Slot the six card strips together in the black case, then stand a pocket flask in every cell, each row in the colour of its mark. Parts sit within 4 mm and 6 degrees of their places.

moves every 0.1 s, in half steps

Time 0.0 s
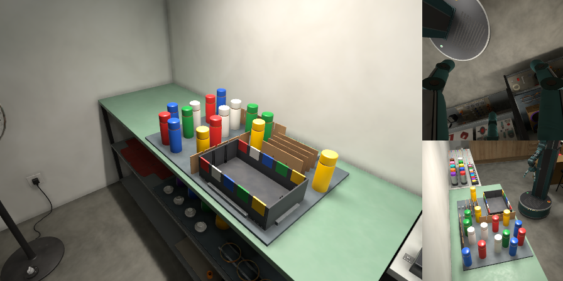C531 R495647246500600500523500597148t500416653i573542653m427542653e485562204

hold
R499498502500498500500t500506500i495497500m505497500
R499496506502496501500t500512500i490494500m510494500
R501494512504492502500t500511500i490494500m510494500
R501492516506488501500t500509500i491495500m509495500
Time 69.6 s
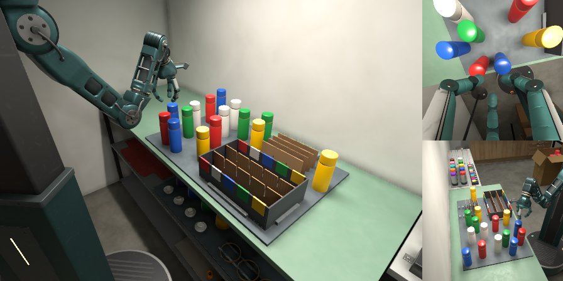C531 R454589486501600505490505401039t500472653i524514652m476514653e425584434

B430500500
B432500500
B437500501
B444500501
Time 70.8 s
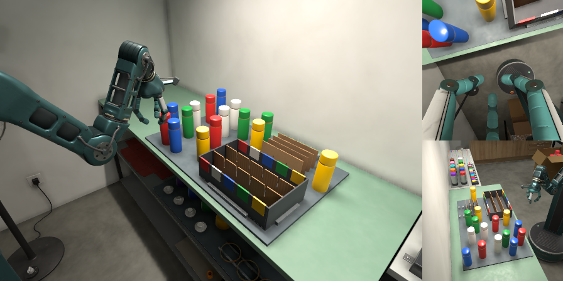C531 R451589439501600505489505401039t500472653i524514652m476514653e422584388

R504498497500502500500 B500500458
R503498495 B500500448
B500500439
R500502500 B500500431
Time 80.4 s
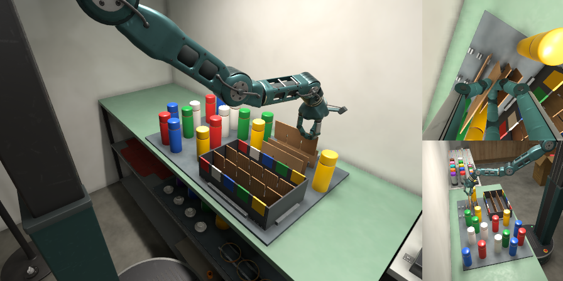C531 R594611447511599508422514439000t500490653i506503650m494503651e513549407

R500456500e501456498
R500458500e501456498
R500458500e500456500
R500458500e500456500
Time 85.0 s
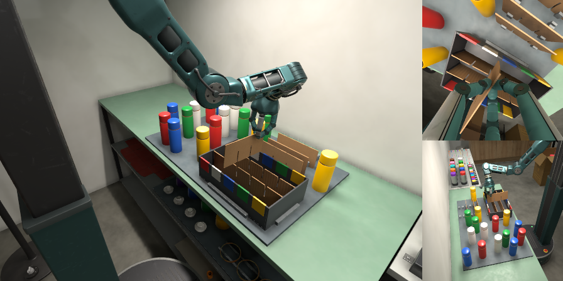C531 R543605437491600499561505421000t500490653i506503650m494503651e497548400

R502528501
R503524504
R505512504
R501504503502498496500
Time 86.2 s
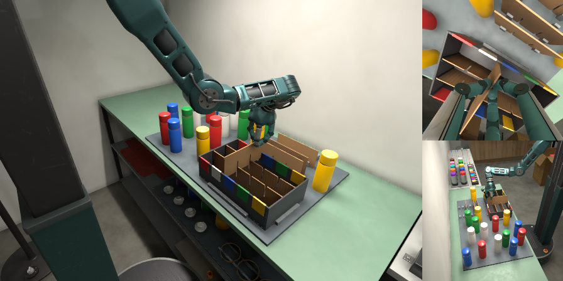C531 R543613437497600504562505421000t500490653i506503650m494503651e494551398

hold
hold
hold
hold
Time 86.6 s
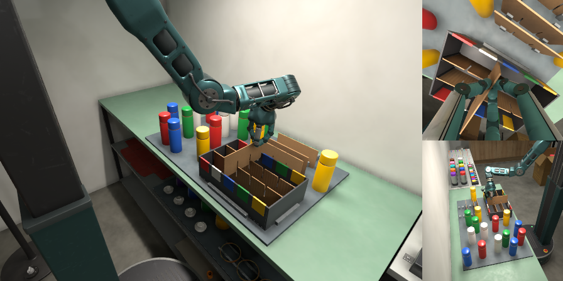C531 R542613437497600504562505421000t500490653i506503650m494503651e494551398

R500518500
R500534500
R498544499
R500544500
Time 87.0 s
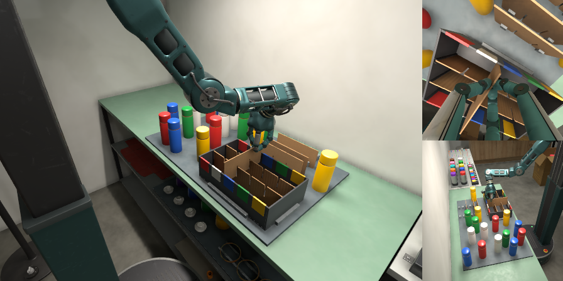C531 R542620437496600503562505421000t500490653i506503650m494503651e494551398

R500550500
R502554501
R500544500
R500530500
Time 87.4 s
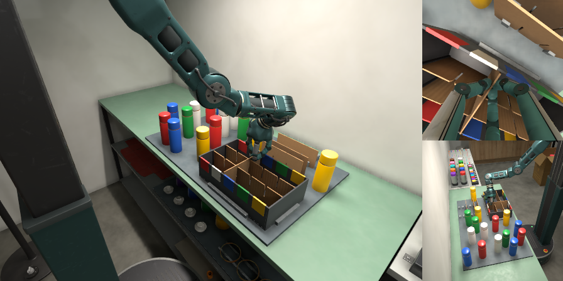C531 R542630437496600503562505421000t500490653i506503650m494503651e498548399

R500514500
hold
hold
hold
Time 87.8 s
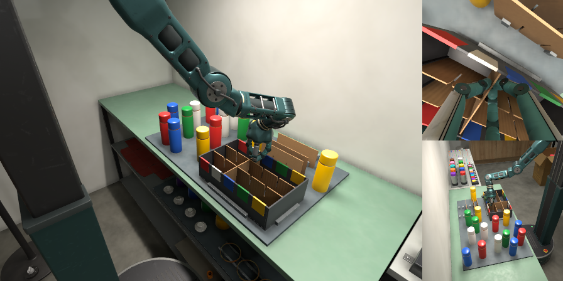C531 R542631437497600504562505421000t500490653i506503650m494503651e499547400

hold
hold
R500502500
hold
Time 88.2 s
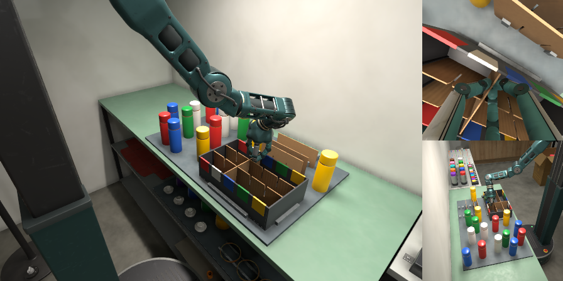C531 R542631437497600504562505421000t500490653i506503650m494503651e499547400

hold
Rt500520489i482490487m520488485
R500502500500502500500t500507497i494496496m507496496
Rt500499500i501500500m499500500
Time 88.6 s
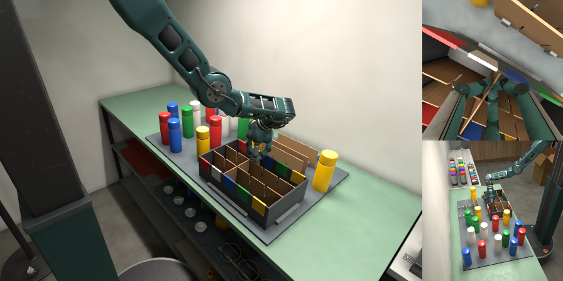C531 R542631437497600504561505421000t500489654i506503650m494504652e499548400

R500502500500500500500t500499500i501501500
Rt500499500i501501500m499501500
Rt500499499i502501499m498501499
Rt500495499i505503500m494504500
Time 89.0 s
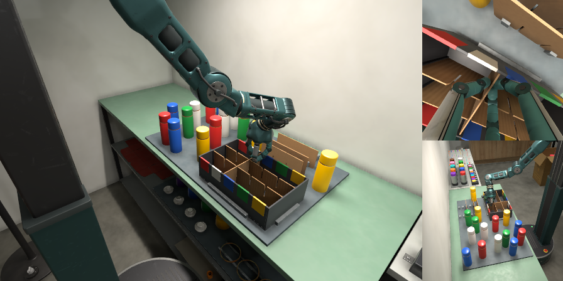C531 R542631437497600504561505421004t500486654i508504650m493504651e499548400

R500496500t500489498i512507501m487508500
R500478500t500485499i520512503m479512501
R502460501500502500500t500490500i523514504m476514502
R516438503502512496500t500496500i522513503m480512502
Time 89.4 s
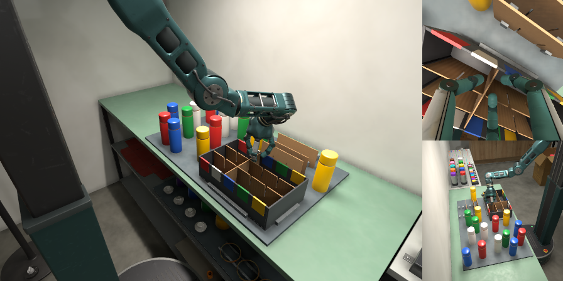C531 R543625437497600504560505420042t500472653i526515652m474515651e497549399

R534424507503526495500i505503501m494503501
R557424514505544494500i496498500m504498501
R573434519506558492500i493496500m507496501
R583440522507566490500i495497500m506497500
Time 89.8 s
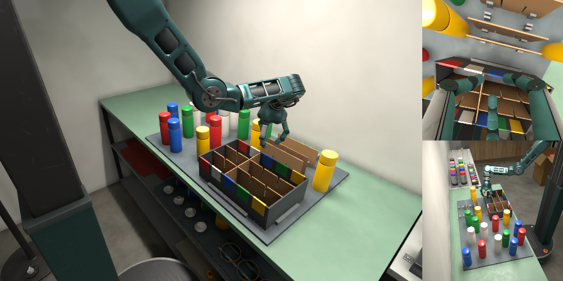C531 R555611440504600507531505405042t500472652i526515652m474515653e496550398

R584440523507568490500
R584440520506566487500
R583440522504566487500
R583440522502566486500
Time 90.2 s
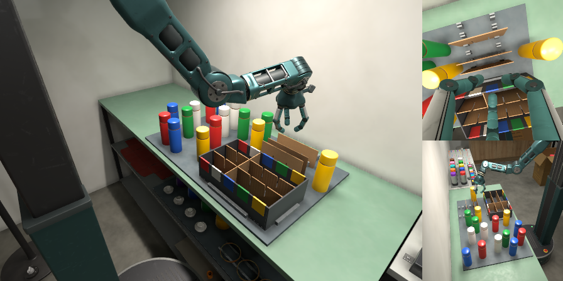C531 R573598444515599506485508401039t500472652i524514652m476514652e499547400

R584440525502566487500
R584440525500566487500
R584440525498566486500
R580444523497564488500
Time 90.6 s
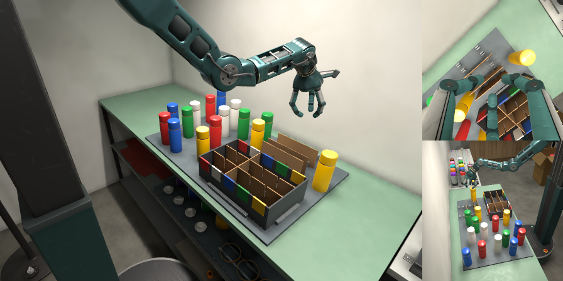C531 R590586449524597496443511418039t500472652i524514652m476514652e506539407

R575448520497558488500
R557458516498546490500
R537472511499530493500
R518488504497516496500
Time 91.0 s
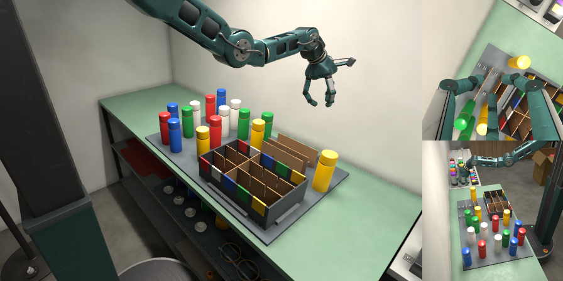C531 R601578452528595488423514438039t500472652i524514652m476514652e513527416

hold
hold
hold
R499502502
R499510502e498514499
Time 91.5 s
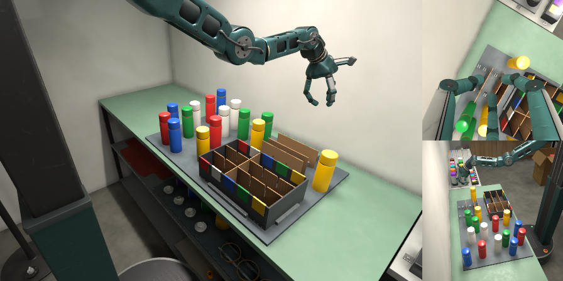C531 R601579451528595486422514439039t500472652i524514652m476514652e514525417

R500522500e498526499
R498536499e499540497
R500546500e501542498
R500556500e500546500
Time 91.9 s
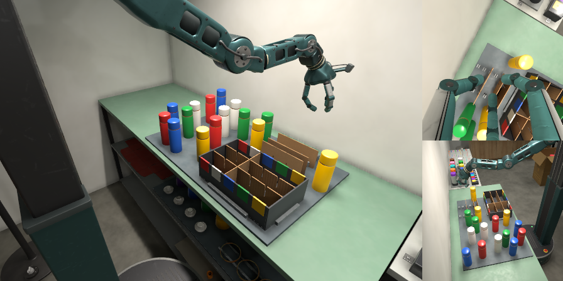C531 R601585452528595486422514439039t500472652i524514652m476514652e514532417

R500554500e500546500
R500550500e501546498
R500546500e500546500
R500546500e500546500
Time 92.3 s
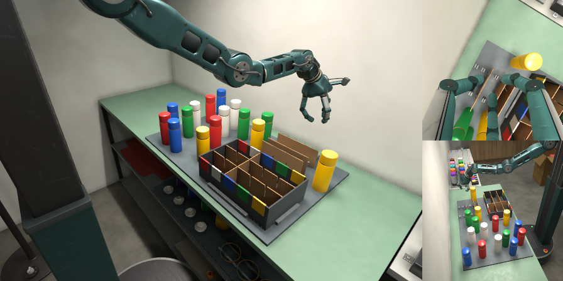C531 R601596452528595486422514439039t500472652i524514652m476514652e514541417

R500544500e500546500
R500544500e500546500
R500544500e500546500
R500544500e500546500
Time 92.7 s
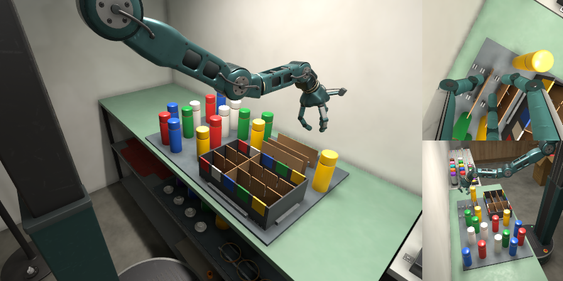C531 R601605452528595486422514439039t500472652i524514652m476514652e514551417

R500546500e500546500
R500546500e500546500
R500548500e500546500
R500546500e500546500
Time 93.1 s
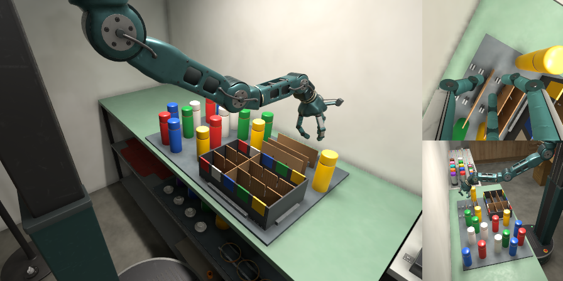C531 R601615452528595486422514439039t500472652i524514652m476514652e514560417

R500544500e500546500
R500538500e498546499
R500528500e498542499
R500516500e498526499
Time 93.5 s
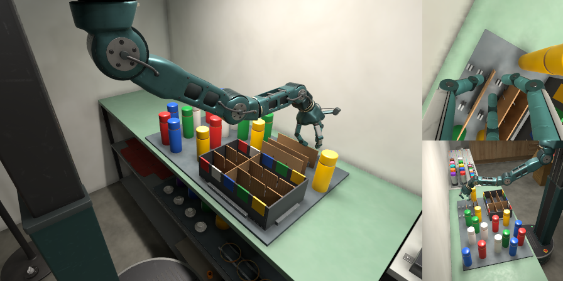C531 R601623451528595486422514439039t500472652i524514652m476514652e514570417

R500504500
hold
hold
hold
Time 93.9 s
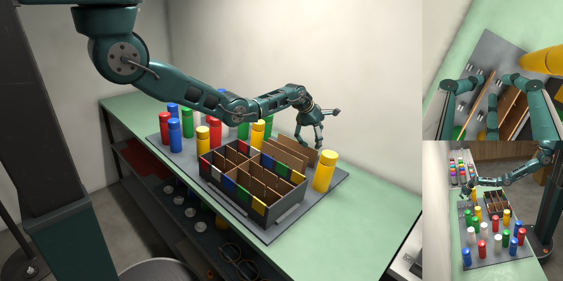C531 R601623451528595486422514439039t500472652i524514652m476514652e514571417

hold
R500518500t500505500i496498500m504498500
R501532503
R501540503t500505500i496498500m504498500
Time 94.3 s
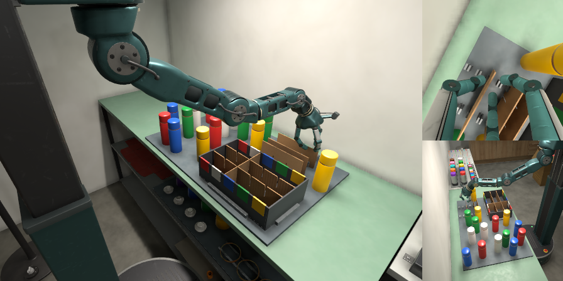C531 R601627452528595486422514439031t500477652i521512652m479512652e514570417

R501536503t500505500i496497500m504498500
R498526499t500505500i496498500m504498500
Rt500505500i496497500m504498500
Rt500505500i496497500m504498500
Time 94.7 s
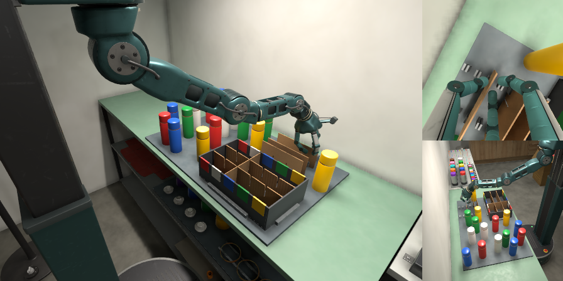C531 R601632452528595486422514439021t500483652i517510653m483510652e514569417

Rt500505500i496497500m504498500
Rt500505500i495497500m504498500
Rt500505500i495497500m504498500
Rt500505500i495497500m504498500
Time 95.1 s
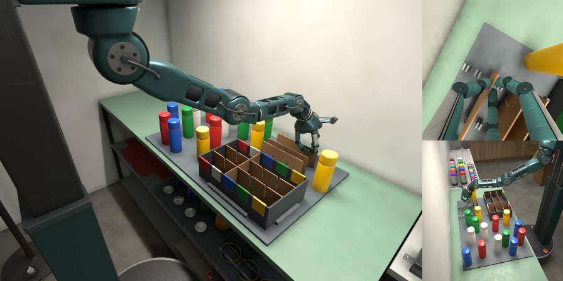C531 R601632452528595486422514439009t500488653i511506653m487507653e514569417

Rt500503500i495497500m504497500
Rt500499500i499499500m505497500
Rt500499499
Ri500500499m506497499
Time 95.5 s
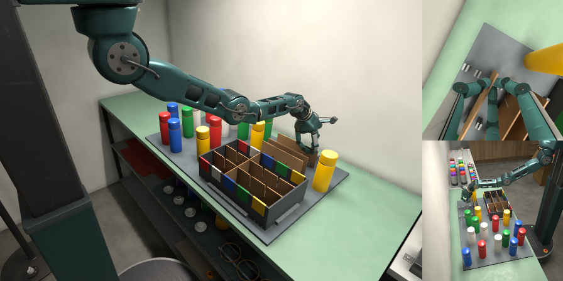C531 R601632452528595486422514439006t500487653i510506653m491505653e514569417

Rt500502499i498499499m502499499
Rt500511495i487493493m512493492
Rt500520490i477487485m521488484
Rt500524485i473484478m527484477
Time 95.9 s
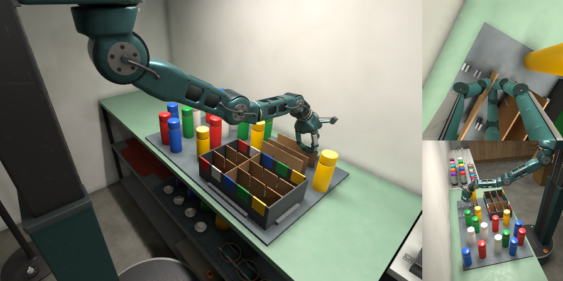C531 R601632452528595486422514439000t500489652i506503651m494504652e514569417

R500498500
R502488501e501488498
R502474501e501474498
R502460501e499464497
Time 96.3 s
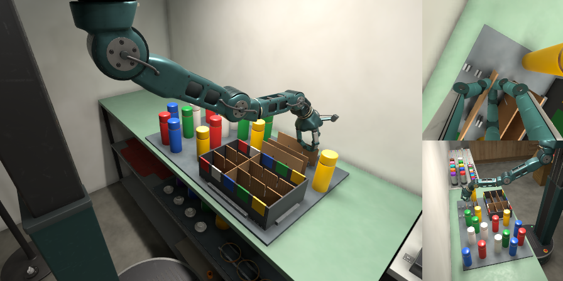C531 R601628452527595486422513439000t500489652i505503651m494503651e515567417

R500450500e497464496
R500448500e497464496
R500456500e499462497
R498462499e499462497
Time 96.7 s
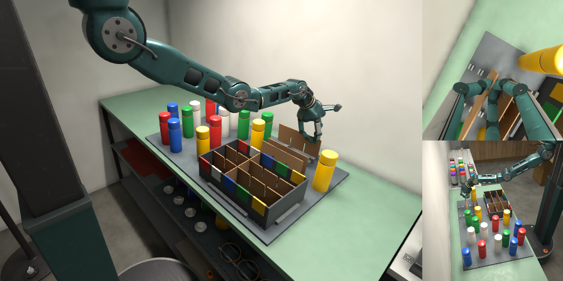C531 R601618452528595486422514439000t500490652i505503651m494503651e514559417

R500460500e498460499
R500460500e500460500
R500462500e500460500
R500464500e500460500
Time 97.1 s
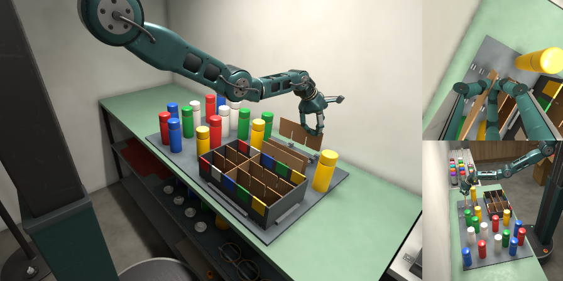C531 R601610452528595486422514439000t500490652i505503651m494503651e514551417

R500464500e501460498
R500460500e499462497
R500462500e499462497
R498462499e498462499
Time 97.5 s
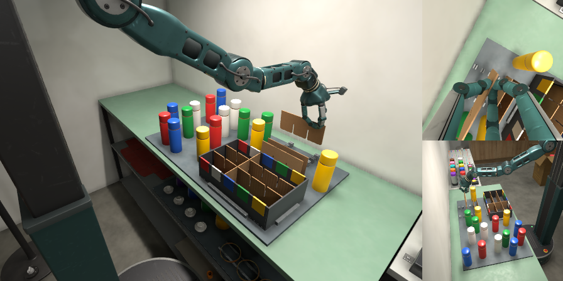C531 R601603452528595486422514439000t500490652i505503651m494503651e514543417

R500462500e500458500
R500460500e500460500
R500460500e500462500
R500462500e498462499
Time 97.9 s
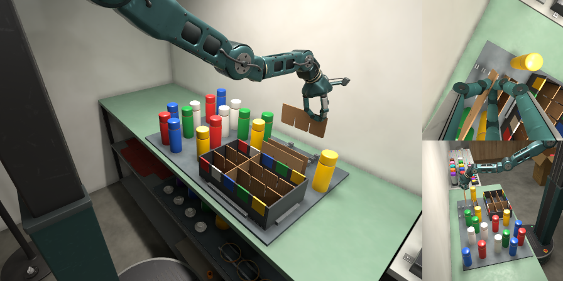C531 R601594452528595486422514439000t500490652i505503651m494503651e514535417

R500472500e500458500
R500484500e502466501
Re500484500
hold
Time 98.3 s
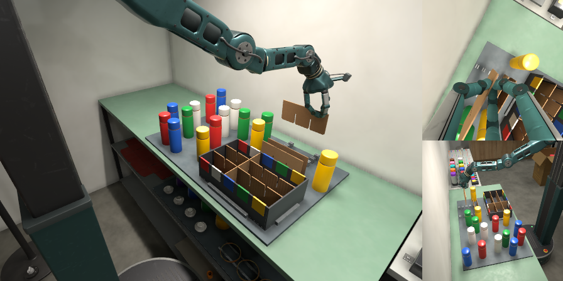C531 R601592452528595486422514439000t500490652i505503651m494503651e515529417

hold
hold
R498500499502498501500
R491500496502492501500
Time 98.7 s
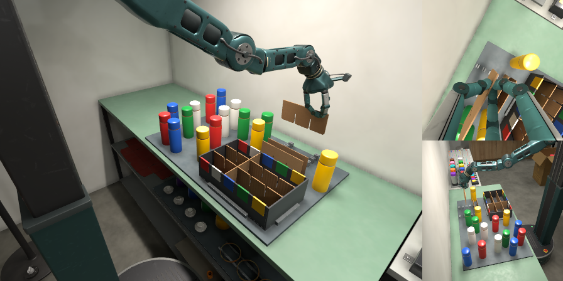C531 R601592452528595487423514438000t500490652i505503651m494503651e514529417

R481502489499482502500
R467504480499470502500
R456508472498460504500
R449510469498452504500
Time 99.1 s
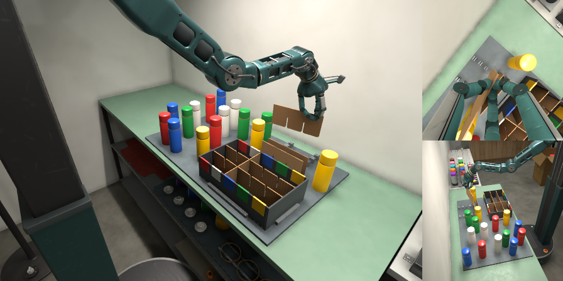C531 R594593448528596493439512422000t500490652i505503651m494503651e508541410

R447506468498448504500
R445506467498446504500
R447508468498446504500
R447510468497446505500
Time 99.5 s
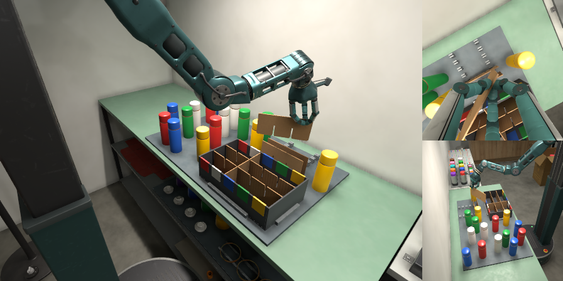C531 R583594441528596502472510405000t500490652i505503651m494503651e501550401

R447510468497446505500
R447508468497448505500
R448508466497448505500
R448510466496448505500
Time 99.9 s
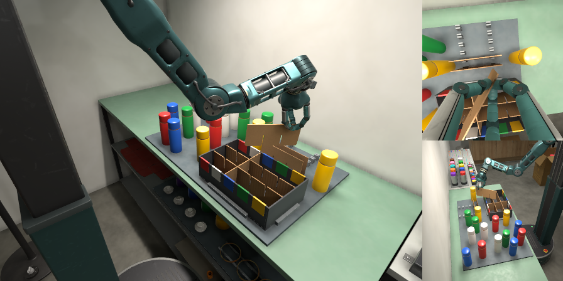C531 R571596435523597510509508401000t500490652i505503651m494503651e498554395

R445510467496448503500
R447510468496448503500
R448510470494448504500
R449514471494450504500
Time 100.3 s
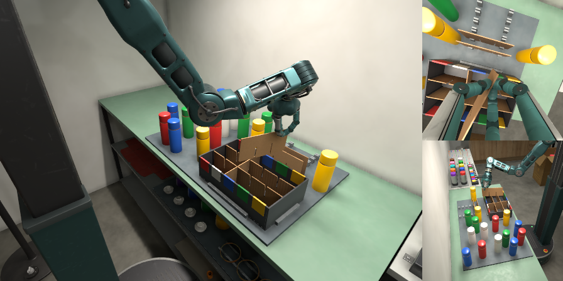C531 R560598429517597515544506410000t500490652i505503651m494503651e495557391

R457520475496456503500
R469530481498470504500
R483534490496484503500
R493524497497494501500
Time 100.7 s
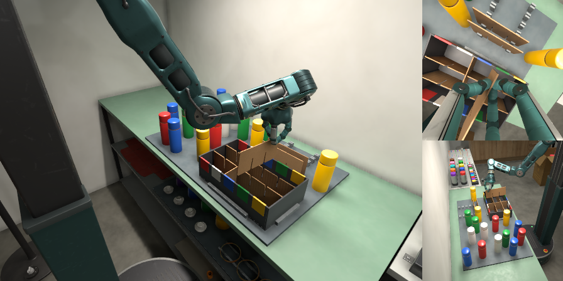C531 R554604425513598516560505420000t500490652i505503651m494503651e493558390

R498510499
hold
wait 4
R500498500
hold
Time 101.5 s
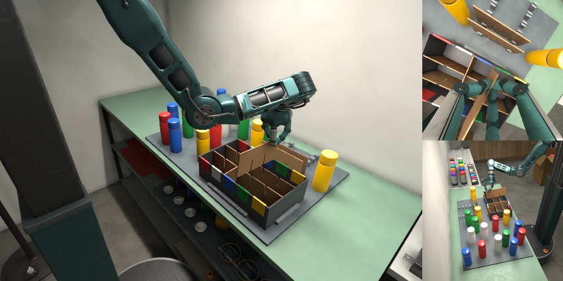C531 R554605425513598516560505420000t500490652i505503651m494503651e493558390

R500498500
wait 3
R500502500498498499500
R500516500
R502528501
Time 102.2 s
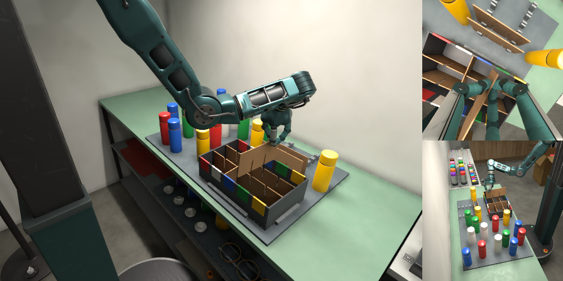C531 R554605425513598515561504421000t500490652i505503651m494503651e493558390

R504524502
R505510504501500498500
R502502501504500495500
R496502498505500494500
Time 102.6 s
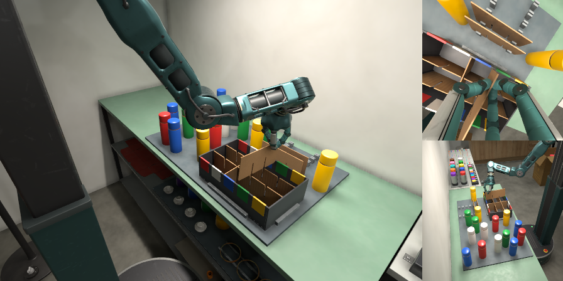C531 R555609426514598516561504421000t500490652i505503651m494503651e493558390

R494504495506500492500
R492508494506500492500
R494518495
R497526496
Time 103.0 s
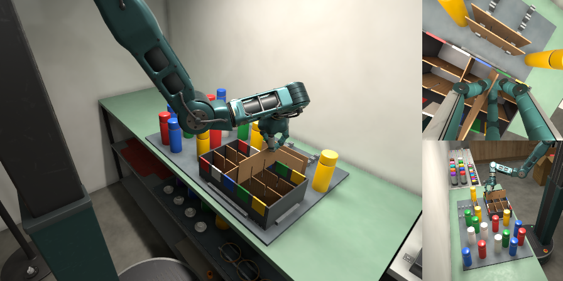C531 R554611425519596520561504421000t500490652i505503651m494503651e489560388

R500520500
hold
hold
hold
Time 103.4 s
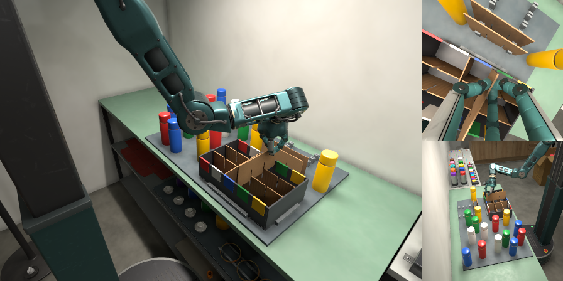C531 R554613425519596520561504421000t500490652i505503651m494503651e489561388

R498516499
R500534500
R500544500
R502544501
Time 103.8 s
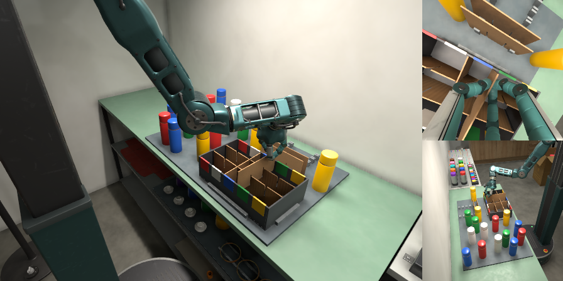C531 R554620425519596520561504421000t500490652i505503651m494503651e489560388

R500550500
R498554499
R498544499
R500530500
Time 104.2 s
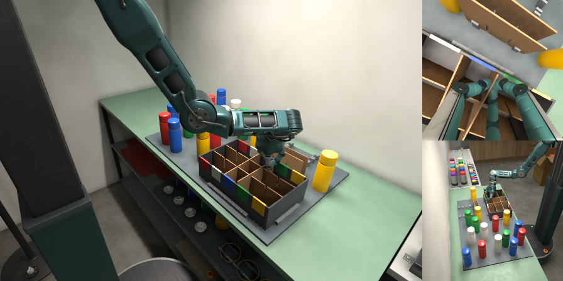C531 R554629425519596520561504421000t500490652i505503651m494503651e490560388

R500514500
hold
hold
Rt500517490i480489485m520488485
Rt500506497i493496496m507496496
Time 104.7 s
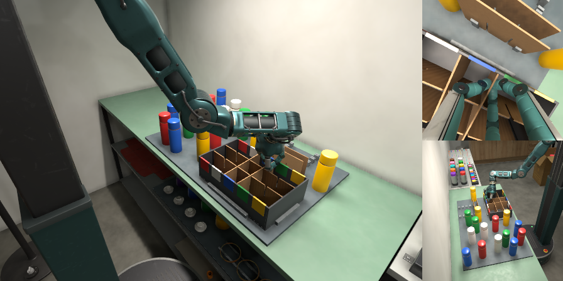C531 R554630425519596520561504421000t500489652i505503651m494503651e490560389

Rt500499500i501500500m499500500
Rt500499500
Rt500499500i501501500m498501500
Rt500499499i501501499
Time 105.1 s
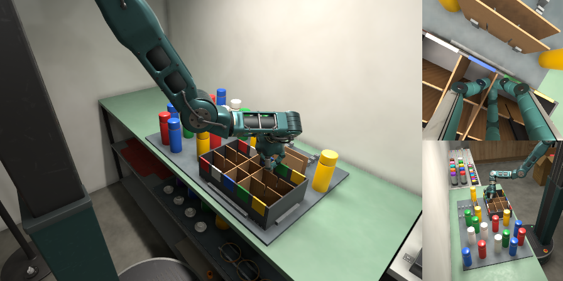C531 R554630425519596520561504421004t500486653i508504652m493504652e491559389

Rt500495499i506503500m493504500
R498494499t500488499i511506500m486508500
R498476499t500484500i514508501m479512501
R499460497500502500500t500491500i512507501m477513501
